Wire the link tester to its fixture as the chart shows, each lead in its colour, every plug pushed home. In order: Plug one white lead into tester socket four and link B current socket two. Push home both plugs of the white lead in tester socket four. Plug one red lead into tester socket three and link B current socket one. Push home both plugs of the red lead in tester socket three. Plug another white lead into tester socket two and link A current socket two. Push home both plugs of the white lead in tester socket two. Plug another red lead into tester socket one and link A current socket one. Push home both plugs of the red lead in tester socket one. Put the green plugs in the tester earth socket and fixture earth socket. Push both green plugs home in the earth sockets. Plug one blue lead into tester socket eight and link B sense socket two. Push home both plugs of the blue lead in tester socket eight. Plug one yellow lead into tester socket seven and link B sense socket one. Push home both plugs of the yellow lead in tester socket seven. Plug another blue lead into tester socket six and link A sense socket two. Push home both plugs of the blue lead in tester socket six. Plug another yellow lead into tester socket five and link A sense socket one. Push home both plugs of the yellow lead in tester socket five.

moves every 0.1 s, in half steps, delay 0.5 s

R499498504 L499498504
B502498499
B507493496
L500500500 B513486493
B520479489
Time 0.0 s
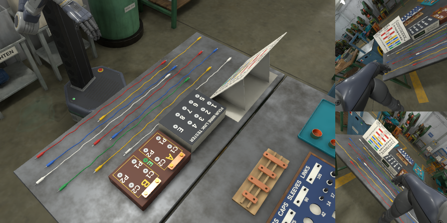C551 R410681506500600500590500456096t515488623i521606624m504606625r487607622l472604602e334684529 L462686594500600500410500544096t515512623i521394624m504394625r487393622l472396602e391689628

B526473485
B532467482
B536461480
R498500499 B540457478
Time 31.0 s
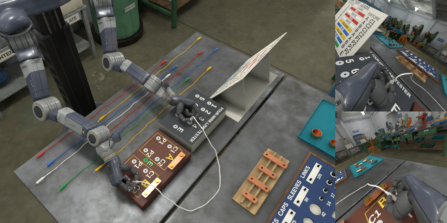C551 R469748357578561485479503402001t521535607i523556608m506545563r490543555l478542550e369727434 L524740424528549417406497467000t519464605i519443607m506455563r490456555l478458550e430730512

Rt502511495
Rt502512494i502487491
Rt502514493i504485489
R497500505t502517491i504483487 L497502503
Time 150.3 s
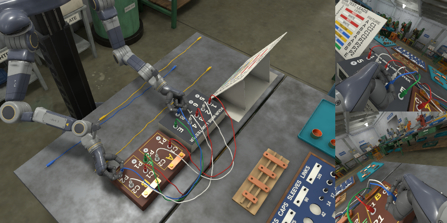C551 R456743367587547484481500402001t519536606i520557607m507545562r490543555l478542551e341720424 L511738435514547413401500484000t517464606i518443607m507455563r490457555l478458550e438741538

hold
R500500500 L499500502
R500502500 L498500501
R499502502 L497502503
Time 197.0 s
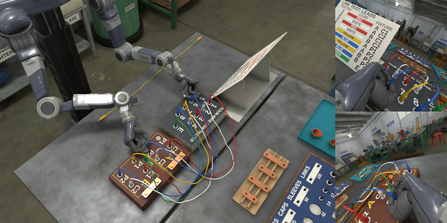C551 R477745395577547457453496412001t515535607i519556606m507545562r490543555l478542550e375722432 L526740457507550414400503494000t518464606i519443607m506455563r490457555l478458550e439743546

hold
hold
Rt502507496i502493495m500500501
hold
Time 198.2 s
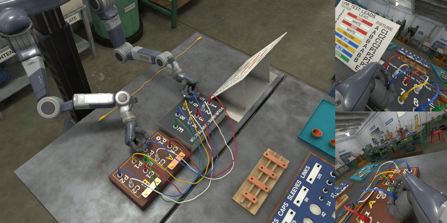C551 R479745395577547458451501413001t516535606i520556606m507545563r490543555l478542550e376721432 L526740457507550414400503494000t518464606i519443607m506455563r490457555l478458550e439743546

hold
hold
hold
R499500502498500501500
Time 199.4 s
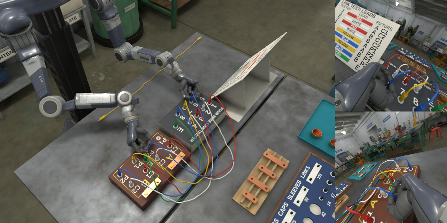C551 R480745394577547458451503413001t516535606i519556606m507545563r490543555l478542550e377721432 L526740456507550414400503494000t517464606i519443607m506455563r490457555l478458550e439743546

R497500503
R495500503498498501500
R493500502497498503500
R491502504495498505500t502510495i502491494
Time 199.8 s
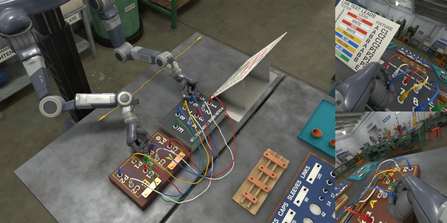C551 R480746394577547458451503413001t516535606i519556606m507545563r490543555l478542550e377721433 L526740456507550414400503494000t517464606i519443607m506455563r490457555l478458550e439743546

R490502506495498505500t502512494i502489493
R488504505495498503500t503514493i503488492
R489504503495498505500t502515492i502486491
R491504502497498505500t502517491i502484489
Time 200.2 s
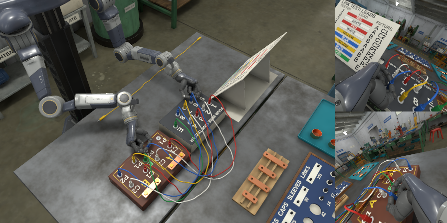C551 R479746394577548458452501413001t516535606i519557607m507545563r490543555l478542550e377722432 L526740457507550414400503494000t517464606i519443607m506455563r490457555l478458550e439743546

Rt502518490i504483488
hold
Rt501517490
R497502503
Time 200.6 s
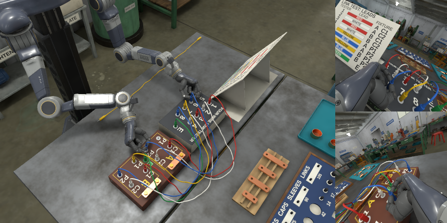C551 R477746395576548457453496412000t518536606i519557607m507545563r490543555l478542550e375722432 L526740457507550414400503494000t517464606i519443607m506455563r490457555l478458550e439743546

hold
hold
R497506503503500505500 L501506504504500501500
R498508501504500507500 L501508502506500502500
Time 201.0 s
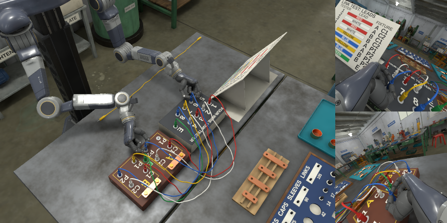C551 R477746395576549457454495412000t518536606i519557607m507545563r490543555l478542550e374723432 L526740456507550414400503494000t517464606i519443607m506455563r490457555l478458550e439743546

R499510502504500507500 L499512502508500500500
R499510502504500507500 L499512502508500500500
R499508504 L501510502506500502500
R499510504503500505500 L501510502506500502500
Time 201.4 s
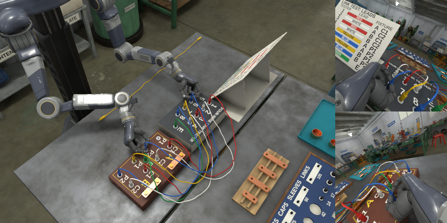C551 R477746395575550458454495412000t518536606i519557607m507545563r490543555l478542550e374722432 L526740457506551414400503494000t517464606i519443607m506455563r490457555l478458550e439743546

hold
hold
R497502503 L501504504
R497496503t500513493i503487491 L501498504t499487493i502515490
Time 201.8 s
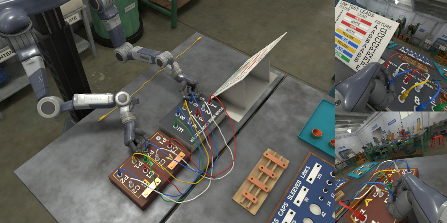C551 R477747395573554459454495411000t519536606i519557607m507545563r490543555l478542550e375722432 L526741456506555416400503494000t517464606i519443607m506455563r490457555l478458550e440742545

Rt500505498i501495498 L501496504t500495498i501506497
Rt500499500i500501500 Lt500501500i500499500
Rt500498500i500502500 Lt500502500i500498500
Rt501497501i500503500 Lt500503500i499496500
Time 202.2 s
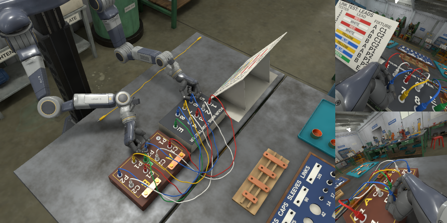C551 R477747395573555459454495411000t519536606i519557607m507545563r490543555l478542550e376722432 L526741456506556417400502495000t517464606i519443607m506455563r490457555l478458550e440742545

hold
Rt500498500 Lt500502500
Rt499500499i499501500m500499504r500499502l500499501 Lt500501500i500499500m500501504r500502504l501502502
R500496500502502501500t499500499i500502500m500499506r500498506l501498505e508492494 L496498499502500501500i499499500m500501506r500501503l501502505
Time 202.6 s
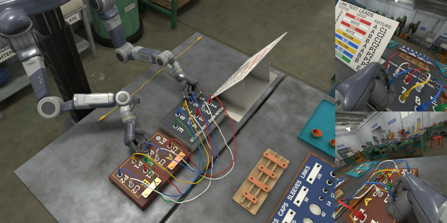C551 R477747395572556459454495411003t519534606i519559607m507545563r490543555l478542550e375722432 L527741457506556418400502494003t517466607i520441608m506455563r490457555l478458550e440742545

R504488499506504508500t499500500i499502500m500500506r500498504l500498504e520482493 L497490495510498503500i499499500m500500506r500502507
R509480498513506514500t499499500m500500506r500497504l501498506e535474495 L499482489518498503500m500500506r500501504l500499504
R511478497516508517500m500500505r500498504 L501476488522498504500m500500505l500501504
R512480501516508517500m500500502l501500504 L497480489519498505500m500501504r500500502l500501504
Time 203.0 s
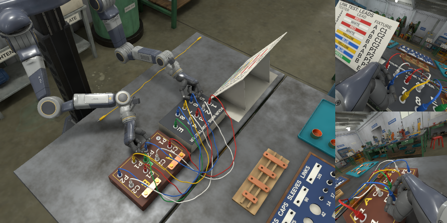C551 R477747395572556459454495411006t519532606i518561607m507545564r490543556l478542551e375722432 L527741457506556418400502494006t517468607i519439607m506455564r490458556l478459551e440742545

R516488519m500500502l500500502 L477486492512498503500m500500502r500500502l501501503
R518496534503502503500r500500502 L462496496r500500502
R512506526 L469506500r500500502
R504512509m500500501r500501501 L487514501r500500502
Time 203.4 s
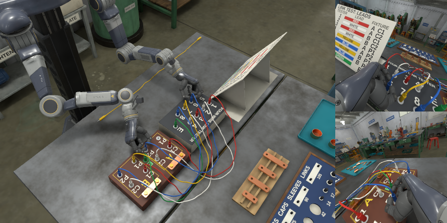C551 R478744395566565461450498413007t518531606i518563607m507544572r490539562l479539557e382717431 L527738455506565425400501493007t517468607i518438608m506456572r490459562l478460557e445740540

R498518499i500500501r500501501 L498518499
R496520499m499500501 L500520500
R496524499 L501522502m500500501
R496528499 L501526502
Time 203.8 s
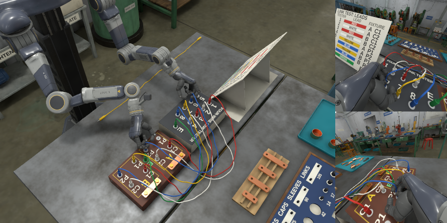C551 R482744399562570463448500414007t518531606i518563607m507544573r490539565l478539559e388715433 L521738454506569428400500492007t517469607i518438608m506456574r490460565l479461560e444740539

R499530498i499500500m500500502 L504530501i499499501m499500502
R497532495 L504532501
R499528496 L504534501i498498502
R499530496m500500503 L504528501i498497502
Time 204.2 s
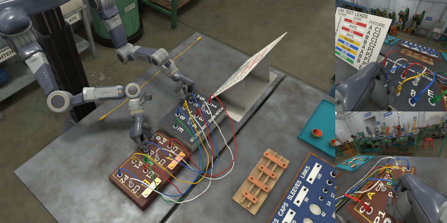C551 R482746399562569462449499414007t518531606i518562608m506544573r490540566l478539559e388715434 L521740454506569428400501492006t517469607i518438607m507456573r490460566l479461560e443740540

hold
R499530498i498502501m500500504 Lm500500503
Li498496502
Rm500501504
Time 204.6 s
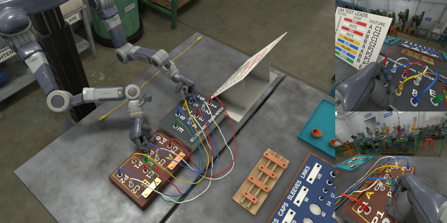C551 R481747399562569462449498414006t518531606i519561607m506543573r490540566l478539559e387716434 L522741454507568427400502493006t517469607i519439607m506457573r490460566l479461560e442740541

R499526498t500496500i497507501 L504526501t500504500i497492502m500499503
R499506496t500495501i496509501e494496492 L504506501t500505501i497489502
R499486496i496509501e495490488 L504486501t500504500i496488501
R495480486t500498500i496508501m500501502 L512478501i497489501e522490496
R488476484i497505500 L516474502
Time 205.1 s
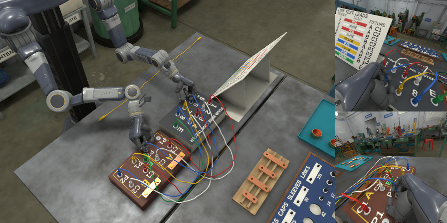C551 R481747399562569462449498414006t518531606i519561607m506542573r490540566l478539559e387716434 L522741454507568427400503493005t517469607i518439607m506457574r490460566l479461560e442741541

R478480490i500499500 L515482514i500503500m500499500
R466490497i501496499m500500499 L513490528i501506499m500500498
R454490510m500500498 L510488546i501506499
R443482518 L507482558
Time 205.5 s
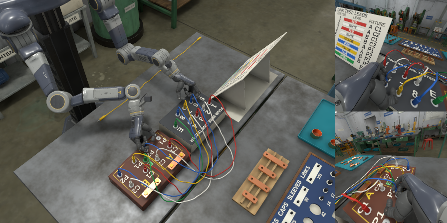C551 R481745397561570463448499414016t518526606i516572609m506543576r490540566l478539559e387715432 L524738454506570428400500492017t517473607i516426609m506456576r490460566l479461560e445740540

R438468516i500499500e454514488 L510468563
R440458515499498502500t500503500i500496500e457506484 L513458561502500499500t500498500i500504500
R450464518498492508500t499501499i500497499m500500499e466502487 L509460560505504497500
R461474521496486515500t500508497i501491496m500500497r500500498l501500498e473498486 L506472562509508496500i500501500
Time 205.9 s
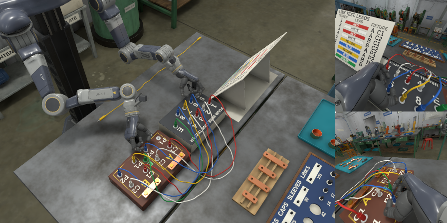C551 R473742398562569463449500414015t518526606i517569608m506544575r490540566l478539559e380717430 L527736461505569428400500492015t517474607i517432608m506456575r490460566l479461560e446739541

R468482527494480521500t500501500i500498500m500499500r500500501l501500500e477494486 L506482572516512494500t500498498i501504498m500500499r500500499l500500499
R469486531494476523500t501506499i501494498m500500499r500500499l500500499 L507486583521516491500t500499500i500501500m501500500r500501500l500499500
R468490533493474525500t500498502i499503502m500500502r500500501l500500501 L509492589523516490500t500499499i500504499m500500499r500500499l500500499
R468494533495474526500m500500501l500500501 L511496590523516490500t500500501i500499501m500500501r500500501l500500501
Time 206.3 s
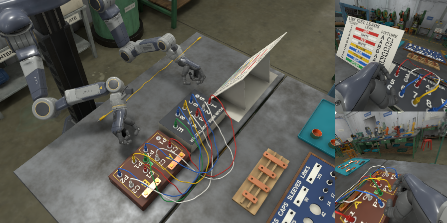C551 R462735401561571464451498413012t517528606i517566608m506544574r490540566l478539559e371720428 L529729473505570429400501493011t517472607i517435608m506457574r490460566l479461560e447740544

R468498533495476526500 L511498590523518490500
R470500535493476525500e483488485 L511500590523518490500
R470502535493476525500e486484484 L511502590523518490500
R470502535493476525500 L512504588524516488500
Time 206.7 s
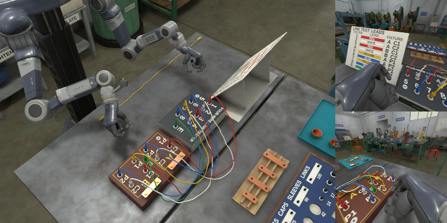C551 R454732408553580472471486405006t518532606i518562607m506544574r490540565l479539559e365719425 L531726493503581442401508506008t517470606i518437607m506457574r490460565l479461559e450739549

R472502536495474526500 L512506588524516488500
R472504536495474526500 L512506588525518490500
R472508536495476526500 L513506590525518490500
R472508536493476525500 L514508589523516490500
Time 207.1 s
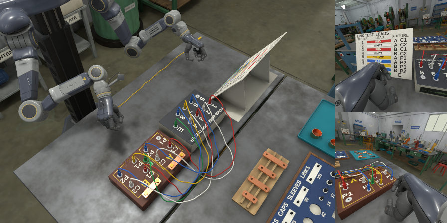C551 R447732416541588476492477403009t517530606i518564608m506543574r490540566l479539560e361716422 L534727514503590456403514521009t517470607i518436608m506457575r490460566l478461560e453739554

R474510536493474525500e499482489 L512512588523516490500
R474512534495474526500e499480487 L512512588523516490500
R473516532495476526500e501484490 L512514586523516490500
R472518534493476525500 L510518586524518488500
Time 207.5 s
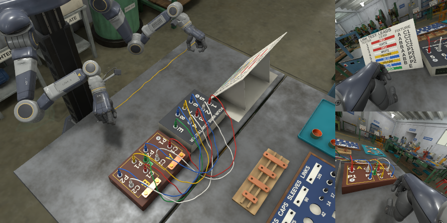C551 R441734423529593479513474404009t517530606i518564608m506543574r490540566l479539560e359714420 L537728531506596471408516535009t517470607i518436608m506457575r490460566l478461560e456737560

R475520533493474525500 L510522586526518488500
R477522531495474526500 L510526586525516490500
R476524529495476526500 L511530584523516490500
R476526529493476525500 L511532582524518488500
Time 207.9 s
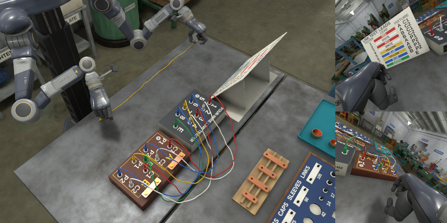C551 R435737431515597479536474410009t517530606i518564608m506543574r490540566l479539560e358711418 L540731551511599487414516548009t517470607i518436608m506457575r490460566l478461560e457736566

R478528529493476525500 L510536579524518488500
R478530527495474526500e513486497 L508540579524516488500
R479532525495474526500e514484495 L508544577526516488500
R481534524493476525500 L508546572523516490500
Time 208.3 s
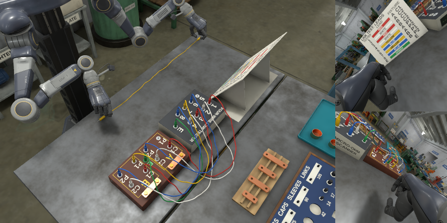C551 R429742438499597474559480422009t517530606i518564608m506543574r490540566l479539560e359709416 L544738573519598505424512564009t517470607i518436608m506457575r490460566l478461560e457735572

R484532521494478523500 L506544562519514491500
R485530519497480520500 L505540551517510492500
R486528515498486514500 L502532538512506495500
R486524513498492508500 L502520525
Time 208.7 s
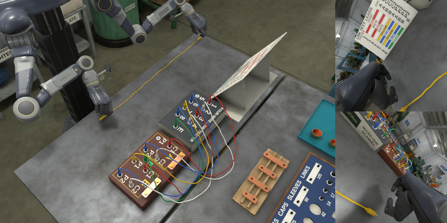C551 R424749444485594468576490436009t517530606i518564608m506543574r490540566l479539560e362706416 L546748591529594520434505575009t517470607i518436608m506457575r490460566l478461560e455735576

R492514508499496504500 L501508513
hold
hold
L496498499
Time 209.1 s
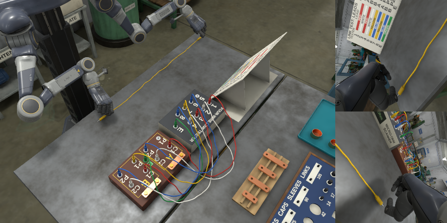C551 R421756447478590463585499447009t517530606i518564608m506543574r490540566l479539560e365706416 L548756602534590527439500579009t517470607i518436608m506457575r490460566l478461560e454735579

hold
hold
R496512499 L498510499
R496524499 L499522498
R496532499 L499532498
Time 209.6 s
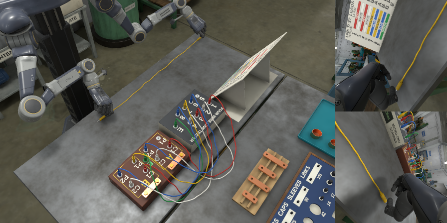C551 R420757448477590462585500448009t517530606i518564608m506543574r490540566l479539560e365706416 L548757603535590527439500579009t517470607i518436608m506457575r490460566l478461560e454735579

R496534501e496504499 L499534498
R496530501 L498528499500498500500
R498520499 L498518499
L498508499
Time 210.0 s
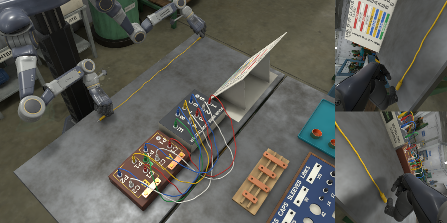C551 R420760448477590462585500448009t517530606i518564608m506543574r490540566l479539560e364707417 L548760602535590527439500579009t517470607i518436608m506457575r490460566l478461560e453736579

R498506501
R498506501502500501500 Lt500501500
Rt501504500i500497501 Lt500496500i500504500
Lt500495500
